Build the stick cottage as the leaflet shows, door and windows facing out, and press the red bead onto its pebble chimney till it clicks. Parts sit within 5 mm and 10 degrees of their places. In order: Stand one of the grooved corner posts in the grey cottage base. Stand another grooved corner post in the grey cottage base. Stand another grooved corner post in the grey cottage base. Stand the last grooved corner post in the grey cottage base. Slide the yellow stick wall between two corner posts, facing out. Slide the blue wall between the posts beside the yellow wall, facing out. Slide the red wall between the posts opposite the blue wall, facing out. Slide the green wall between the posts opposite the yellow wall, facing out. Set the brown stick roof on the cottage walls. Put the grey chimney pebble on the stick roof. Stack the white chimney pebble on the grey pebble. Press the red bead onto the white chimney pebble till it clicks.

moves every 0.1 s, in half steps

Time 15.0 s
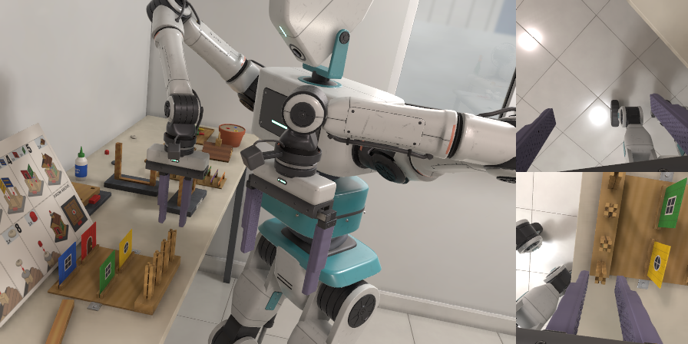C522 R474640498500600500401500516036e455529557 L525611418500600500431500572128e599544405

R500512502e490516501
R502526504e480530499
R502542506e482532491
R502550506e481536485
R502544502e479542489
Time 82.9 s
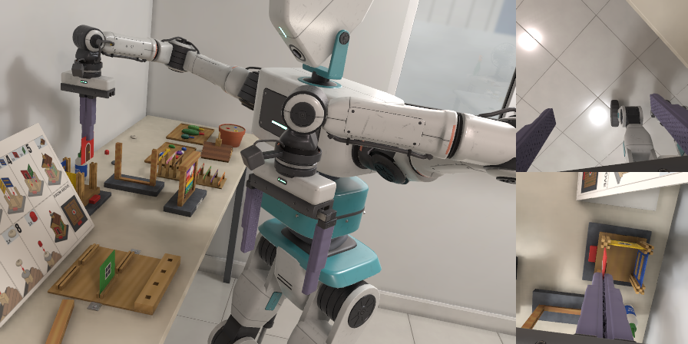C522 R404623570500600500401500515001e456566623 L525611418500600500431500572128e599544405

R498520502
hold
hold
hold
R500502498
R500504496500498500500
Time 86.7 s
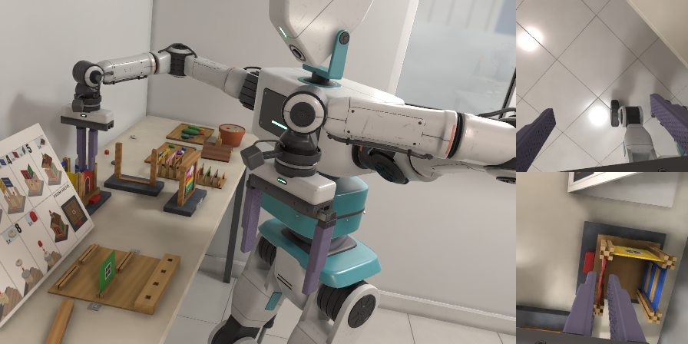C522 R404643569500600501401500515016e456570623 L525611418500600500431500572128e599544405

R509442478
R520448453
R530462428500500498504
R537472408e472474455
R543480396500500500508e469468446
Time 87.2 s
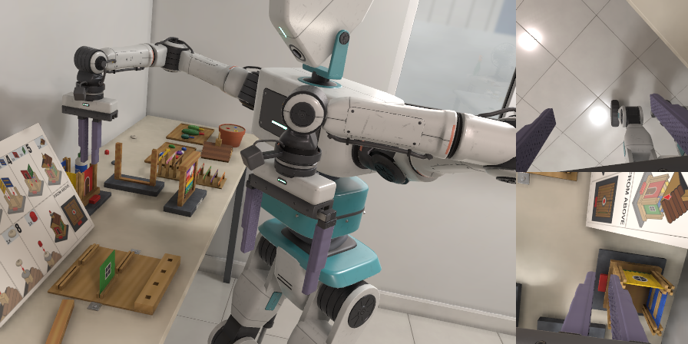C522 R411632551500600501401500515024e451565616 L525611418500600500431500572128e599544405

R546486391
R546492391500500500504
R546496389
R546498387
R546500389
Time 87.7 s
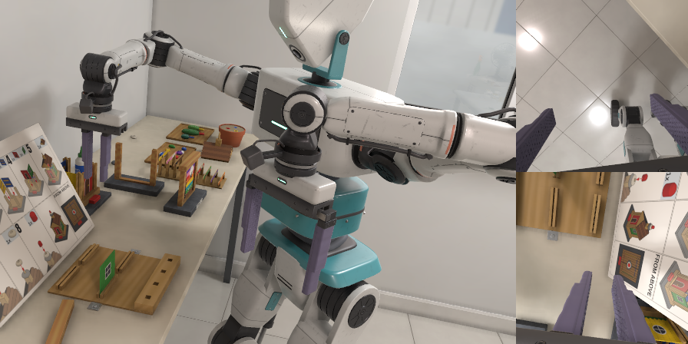C522 R424630521500600501401500515028e443559595 L525611418500600500431500572128e599544405

R546502389e483482407
R544504390498502498500e489486402
R544508390498502500503e495494400
R546514389498500500500e501502398
R545518394e509502397
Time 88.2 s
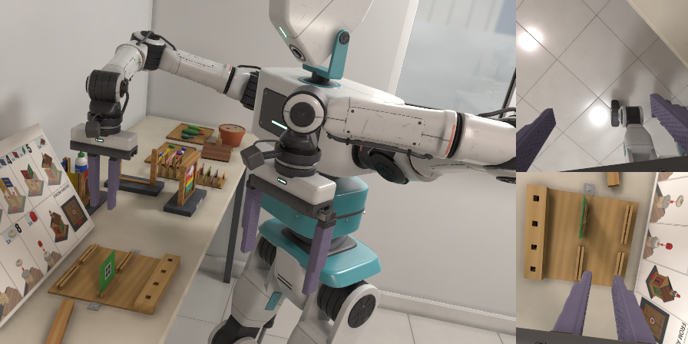C522 R437632490501600501401500515028e440556567 L525611418500600500431500572128e599544405

R541528400
R536536412498500500503
R527546435
R518550457
R507546480
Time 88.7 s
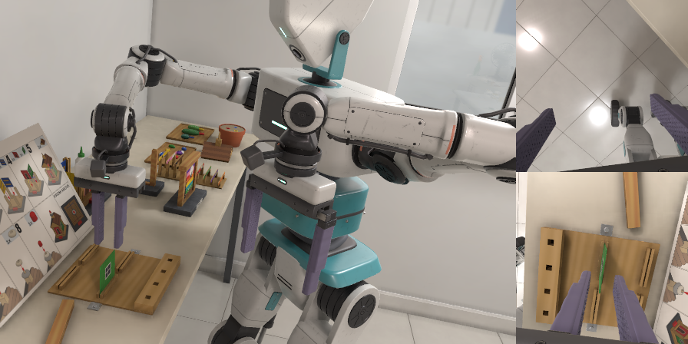C522 R445644472501600501401501515031e444562546 L525611418500600500431500572128e599544405

R502536494
R500520500
hold
hold
R498512504500500500491
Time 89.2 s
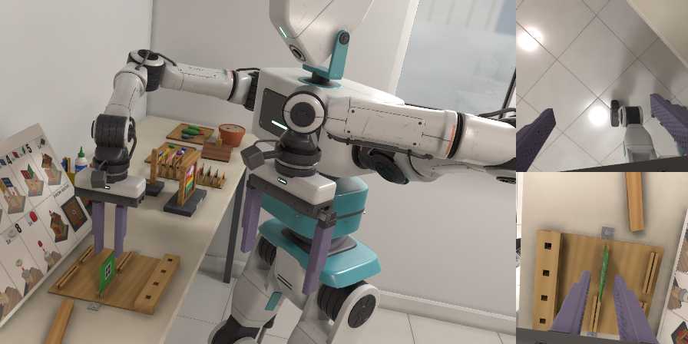C522 R445647472500600500401500515031e444564545 L525611418500600500431500572128e599544405

R498526504
R498534504
R500530500
R500518500
hold
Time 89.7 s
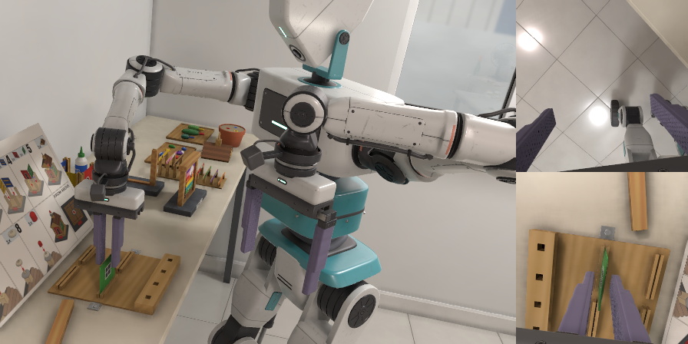C522 R445654472501600500401501515022e444568545 L525611418500600500431500572128e599544405

hold
R500500500500500500478
hold
hold
hold
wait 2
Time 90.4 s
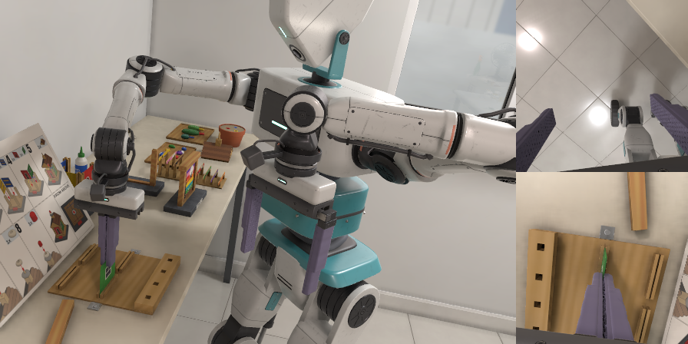C522 R445654472501600500401501515001e444568545 L525611418500600500431500572128e599544405

hold
hold
R500484500
R500462500
R498436506500498500500
R495420512500494500500
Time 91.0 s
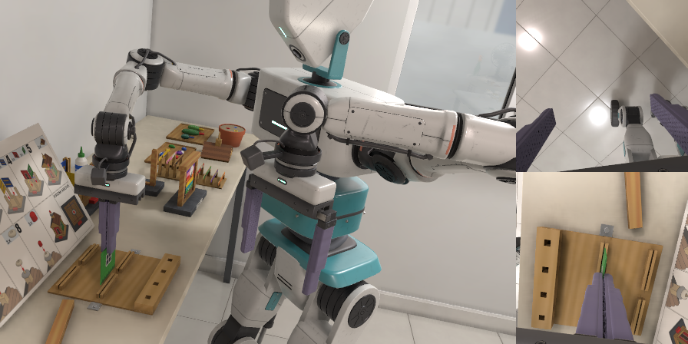C522 R444644473500600500401500514001e444564546 L525611418500600500431500572128e599544405

R487416525500486500500
R482418537500480500500
R477428551500474500500
R471438564500468500500
R466448578502462500500e494474572
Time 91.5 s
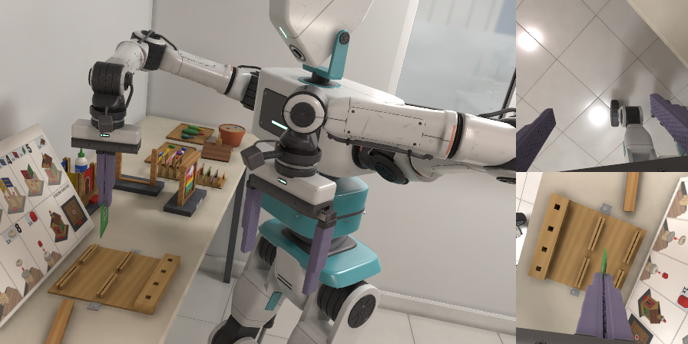C522 R438624487500600500400500490001e442555560 L525611418500600500431500572128e599544405

R460456586502456500500
R455464598502454498500
R451472607502452498500
R450480613500448500500
R450488615500448500500
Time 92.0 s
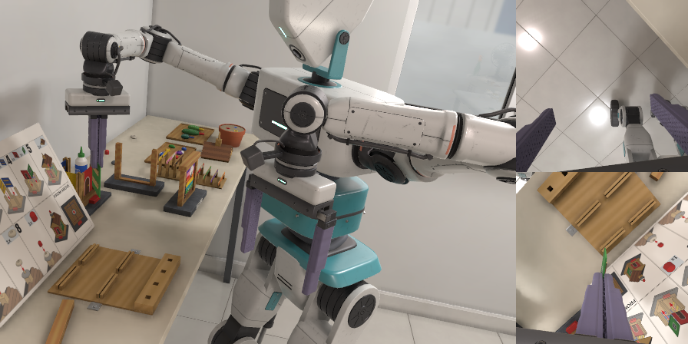C522 R425616515500600499415500447001e441555586 L525611418500600500431500572128e599544405

R448494617502448500500
R446498617502448500500e522516583
R448500617502446500500e526516577
R448502615502446500500e528522571
R448504615502448500500e527522561
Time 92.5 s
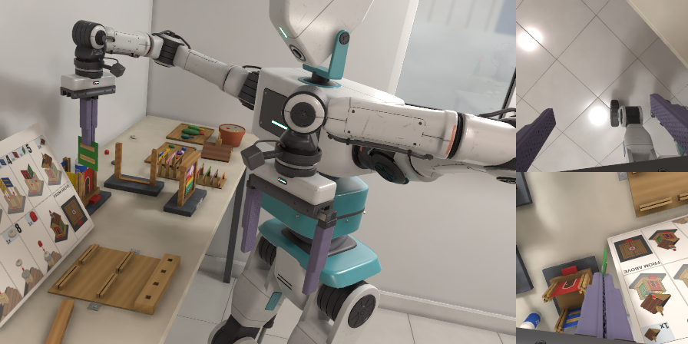C522 R411616547501600500451500413001e448560609 L526611418500600500431500572128e599544405

R448506617502448500500e531520558
R448510617502454502500
R448514613502462500500
R453522601502474500500
R462530584500484502500
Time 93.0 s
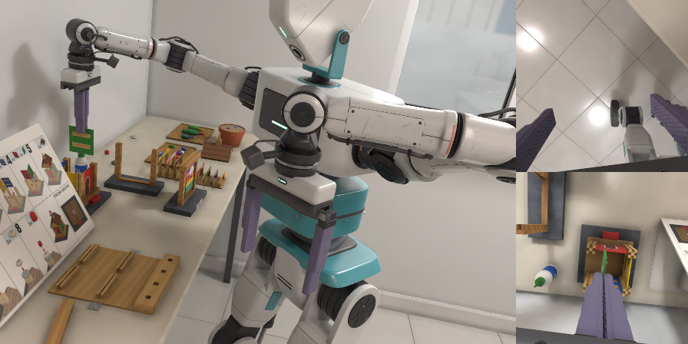C522 R397620577501600500483500402001e455566621 L525611418500600500431500572128e599544405

R477534551
R491532518
R498520502
R500508500502500500500
hold
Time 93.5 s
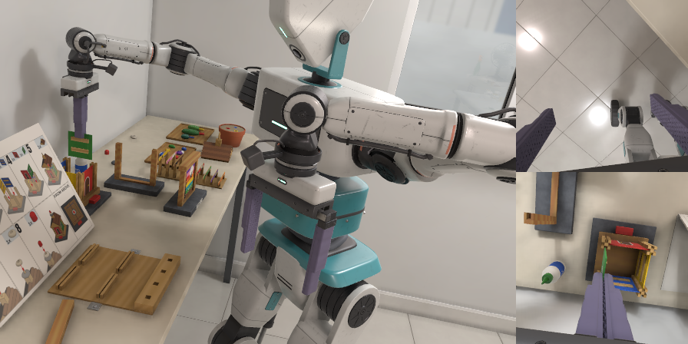C522 R395626581501600500485500401001e456568624 L525611418500600500431500572128e599544405

hold
hold
R502502498500498502500
R502504498
R502508498
R502510498
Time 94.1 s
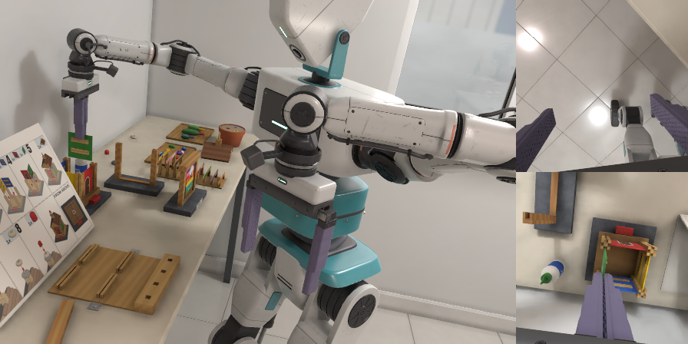C522 R396627581500600500485500401001e457568624 L525611418500600500431500572128e599544405

R502510500
R500508500
R500508500
R500508500
hold
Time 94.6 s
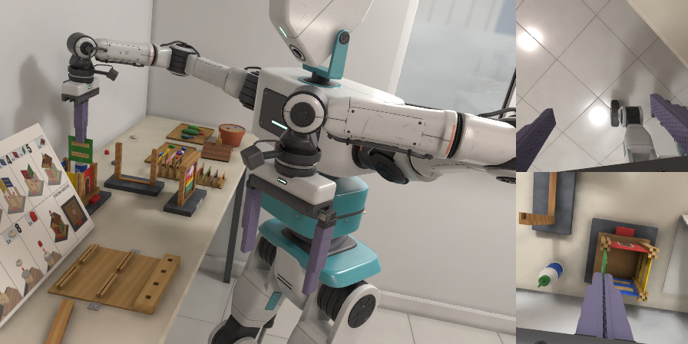C522 R396629581500600501485501401001e457569624 L525611418500600500431500572128e599544405

hold
hold
R500512500
R500526500
R500538500
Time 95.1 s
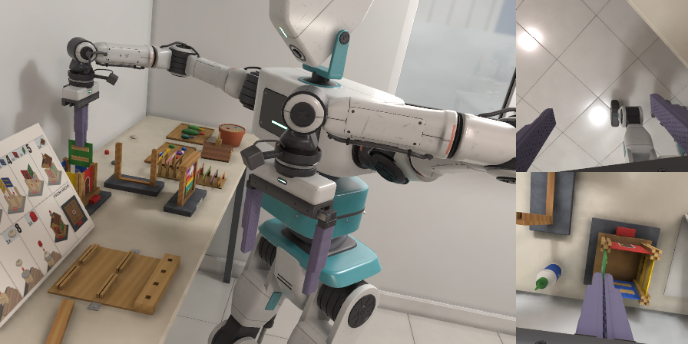C522 R396633581500600500485500401001e457570624 L525611418500600500431500572128e599544405

R500546500
R500550500
R500548500
R500540500
R500530500
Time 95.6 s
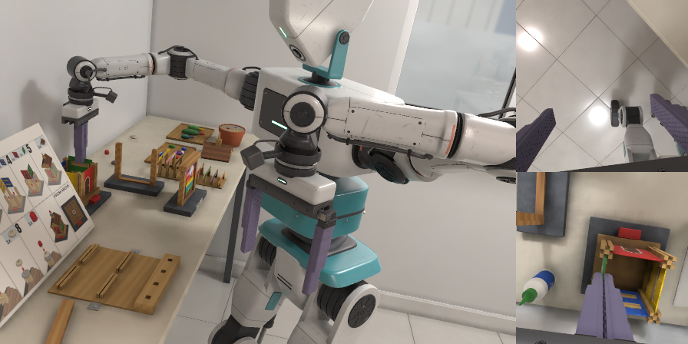C522 R396645581500600501485501401001e457572624 L525611418500600500431500572128e599544405

R500520500
R500512500
hold
hold
hold
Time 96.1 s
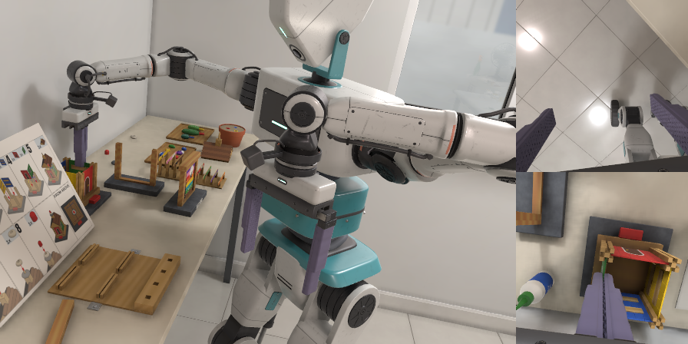C522 R396647581500600501485500401001e457572624 L525611418500600500431500572128e599544405

R500500500500500500515
hold
hold
hold
hold
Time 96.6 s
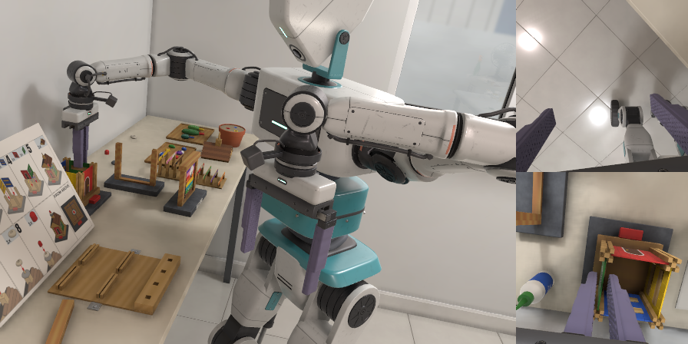C522 R396647581500600501485500401016e457572624 L525611418500600500431500572128e599544405

hold
R500492500
R500478500
R500456500
R500434500
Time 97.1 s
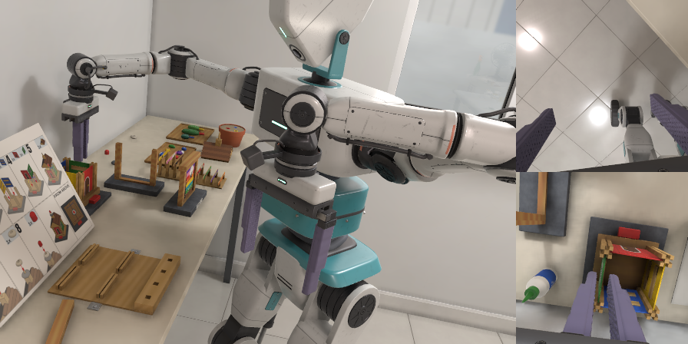C522 R396640581500600500485500401016e457572625 L525611418500600500431500572128e599544405

R500432500
R500448500500500500500e502484498
R500470500
R500486500
hold
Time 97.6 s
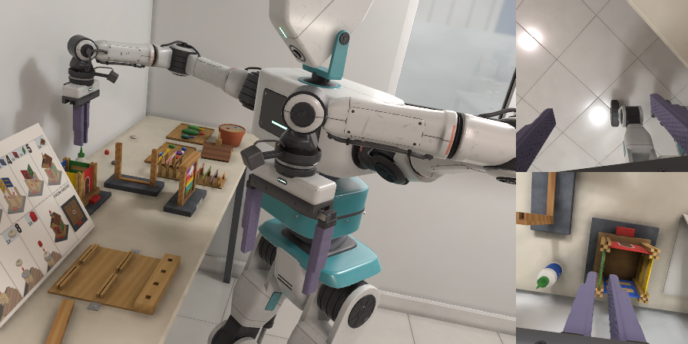C522 R396630581500600500485500401016e457569624 L525611418500600500431500572128e599544405

hold
R500502500
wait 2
B494500494
B483500483
B470501471
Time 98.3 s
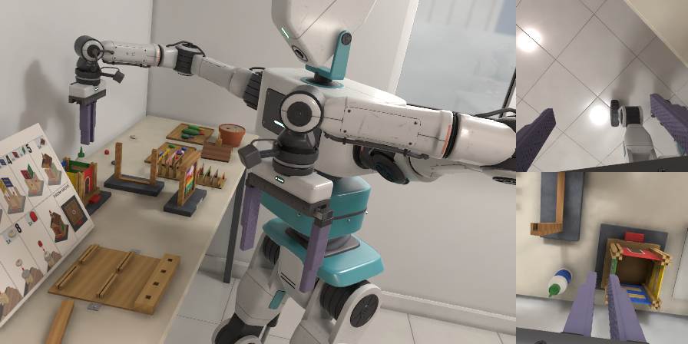C522 R401631589500600501482501402016e461569628 L525611421501600500434500575128e599544406

R504498506 L502496504 B459501461
B450502452
L500500502 B444503445
R502498502 B439504441
R502498502 B436504438
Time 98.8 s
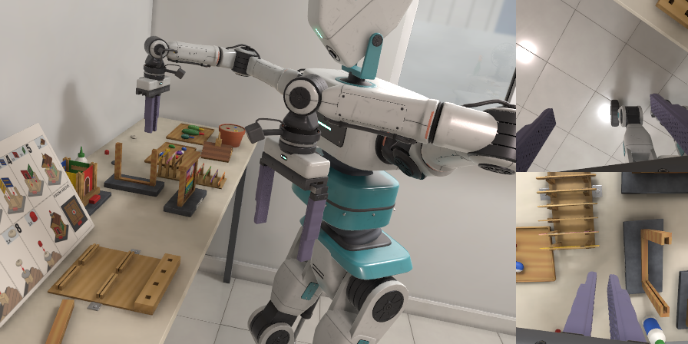C522 R442631635500600500463500407016e505569659 L530611446501600500450500586128e598544415

B436503438
B439503440
B444503445
B451503452
B460502461
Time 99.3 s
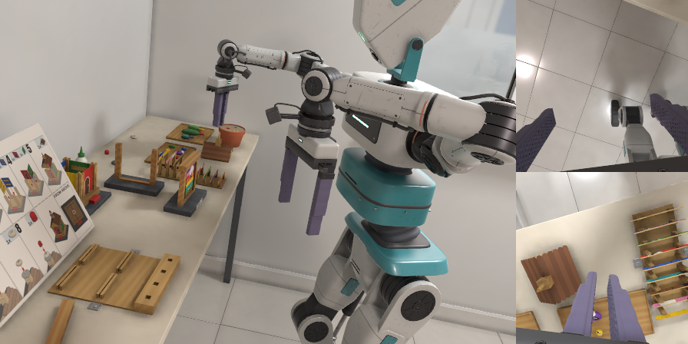C522 R493630672499600500444500417016e563569684 L540611469500600500469501595128e600544426

R496500498 B471501471
B482500482
R496502496 L498502498
R496502496
hold
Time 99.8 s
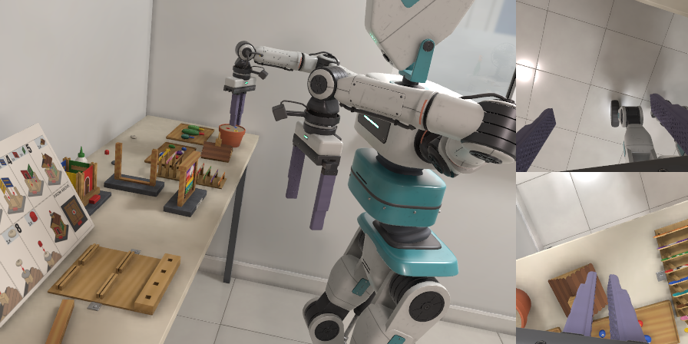C522 R504631678500600500441500419016e579569688 L542611474500600500473500596128e601544428

hold
L502498500
hold
hold
R498490502
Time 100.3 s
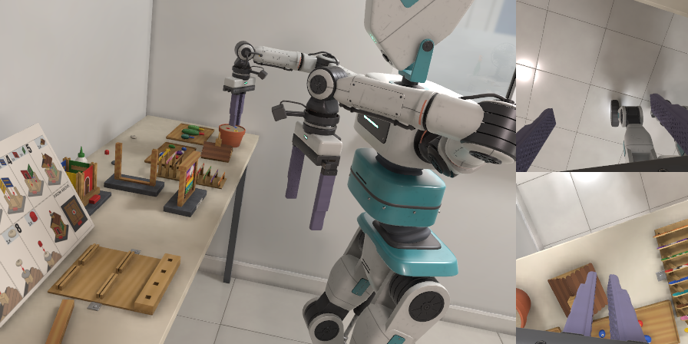C522 R504630679500600501441500419016e578569688 L542611473500600500473500596128e601544428

R498482504500502500500
R493486512500512500500
R487496523500526500500
R483502529500546500500
R483502529500564500505
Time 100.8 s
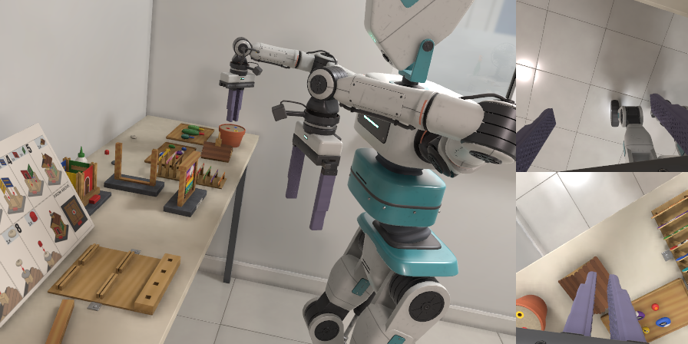C522 R501628684500600500422500438016e576568687 L542611474500600500473500596128e602544428

R485500525500572500500
R485500523500574500513
R485502523500574500500
R485504523500574502509
R487506523502574502500
